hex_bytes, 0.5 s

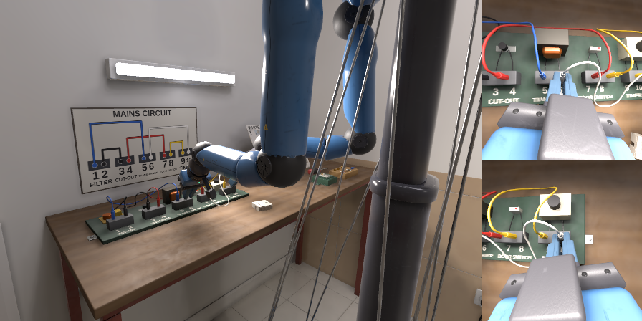R -27 322 1036, -52 76 38, 59 0 81, 9. L -186 322 884, -36 76 54, 83 0 56, 10. Base. Camera 384, 0 22 98, 100 -1 0

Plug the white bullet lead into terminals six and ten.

7FA8067F87F980680AB2B7F97F87FD800800800B4A7FC800800
